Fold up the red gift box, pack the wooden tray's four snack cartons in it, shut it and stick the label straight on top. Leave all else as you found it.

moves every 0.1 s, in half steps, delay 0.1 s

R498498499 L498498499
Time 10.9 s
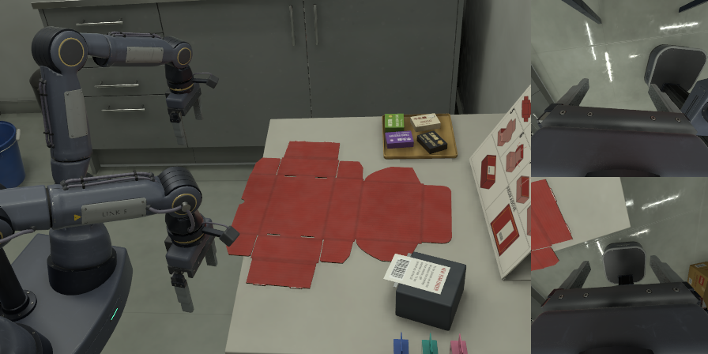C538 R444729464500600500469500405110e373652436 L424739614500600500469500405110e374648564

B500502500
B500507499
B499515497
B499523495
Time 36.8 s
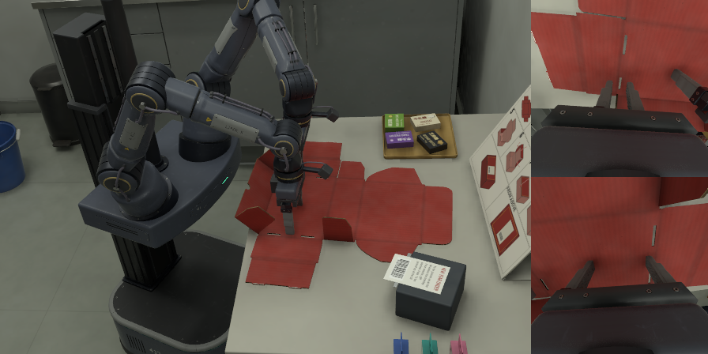C538 R489763546501600500477500403094e419671556 L494754588493600502479500402025e477671658

L554500495498500499511
L577502504497502498500
L586502519493502496514
L591502531490502494500
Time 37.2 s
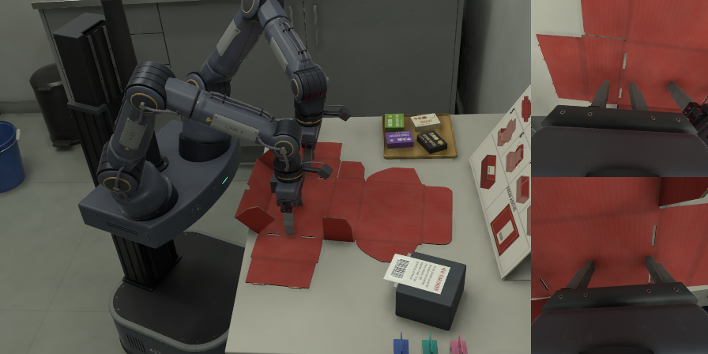C538 R489763546501600500477500403094e419671556 L503754588494600500479499402036e480674657

L585502537488500493506
L569504530490500494500
L550508518
L542520504497502498500
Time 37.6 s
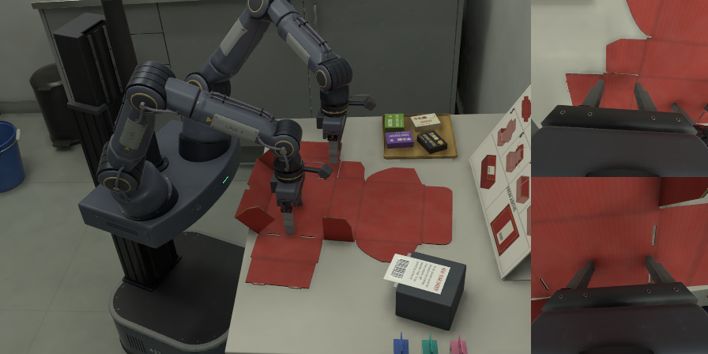C538 R489763546501600500477500403094e419671556 L520754594497600493478493403055e483675663

L540532496e530528490
L526538488
L509538485
L499524483
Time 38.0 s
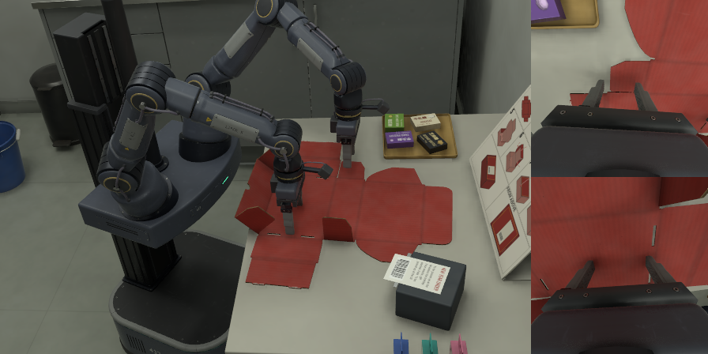C538 R489763546501600500477500403094e419671556 L528760594498600492477492403055e488680662

L496508484
L497502486500500500500
L497500493
L497486493
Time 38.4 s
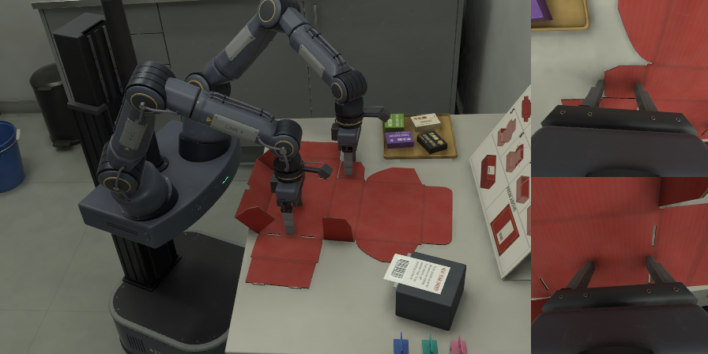C538 R489763546501600500477500403094e419671556 L528763591498600493478492403056e489681659

L496468491
L494450482496500500500
L493442473492500502500
L487438455487500502500
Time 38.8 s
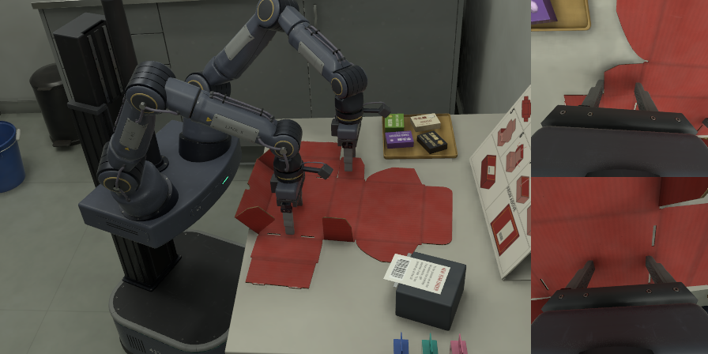C538 R489763546501600500477500403094e419671556 L528758591498600493478492403056e488680659

L484440437485500502500
L481454423482502503500
L479472415481502505500
L478498412482502503500
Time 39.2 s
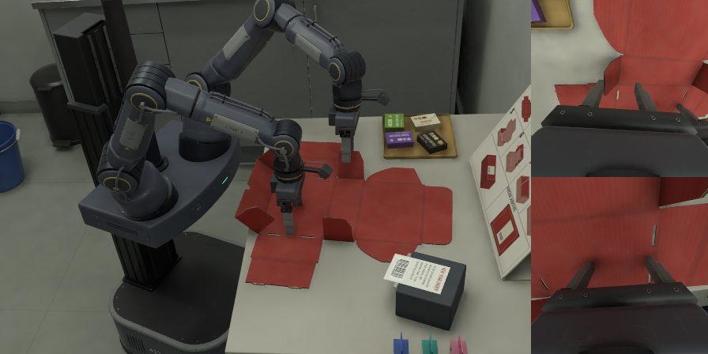C538 R489763546501600500477500403094e419671556 L525746581497599484478484404056e487680656

L479520415484500504500
L482544429484500504500
L486560442485500505500
L489564456486500503500
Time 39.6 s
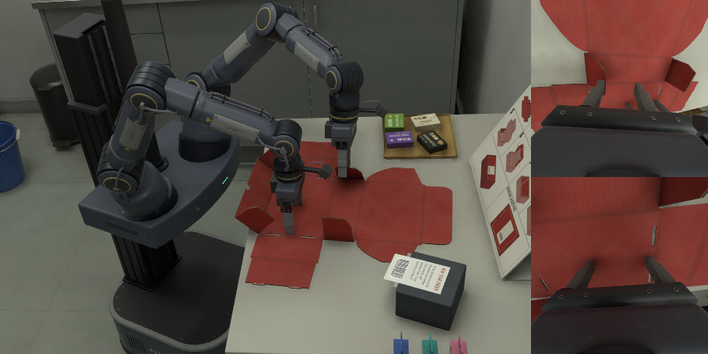C538 R489763546501600500477500403094e419671556 L521747564494596474479473406055e488684648

L491556472489500503500e521524496
L496534488493500500500
hold
hold
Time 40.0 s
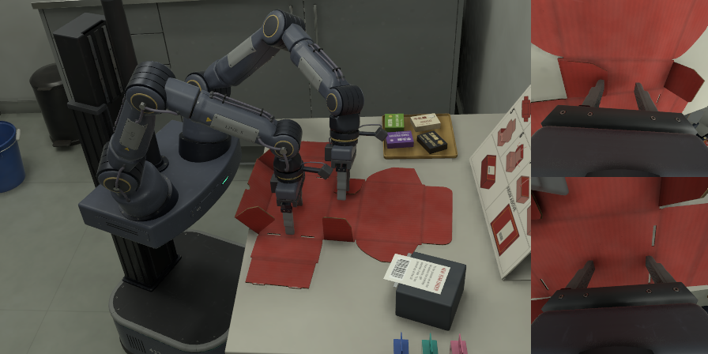C538 R489763546501600500477500403094e419671556 L520758558492594467479466408055e492688647

L501486514503500499497
L505468534507500500500
L514458550511500497500
L522462560515500495497
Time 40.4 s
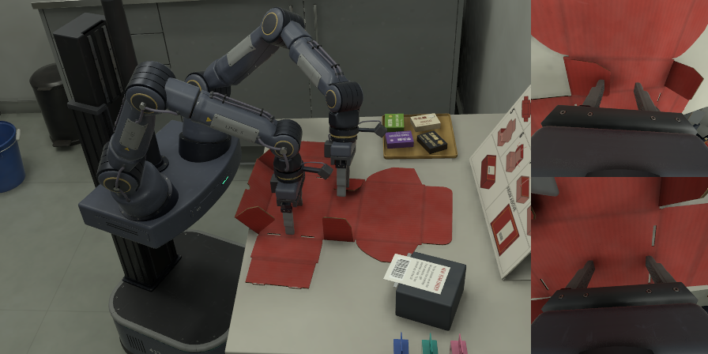C538 R489763546501600500477500403094e419671556 L520755561493595469479468408052e491686648

L529476571521500492500
L535490577525500489497
L536502561527500490500
L532512536526500492497
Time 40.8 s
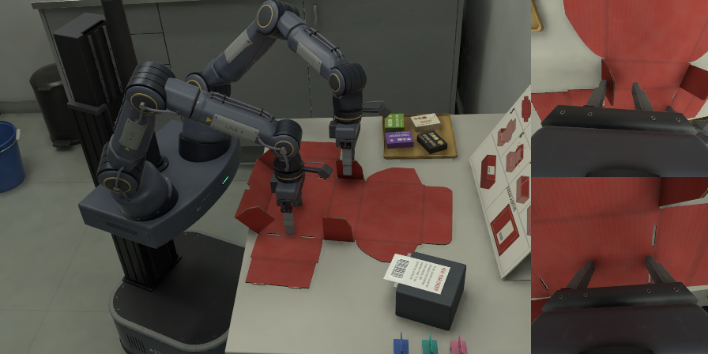C538 R489763546501600500477500403094e419671556 L526750575498598482478482404046e488682652

L525518513523500493500
L520518502518500494497
L510512499
L503506499504500498497
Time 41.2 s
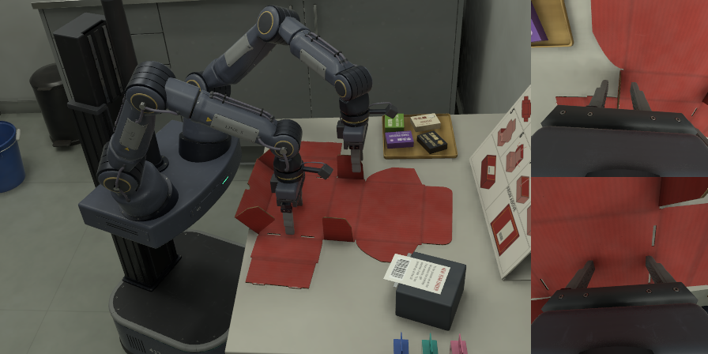C538 R490763546501600500477500403094e419671556 L532753580503600497477498403040e489685646

hold
L498500499500500500497
hold
L500498500500500500497
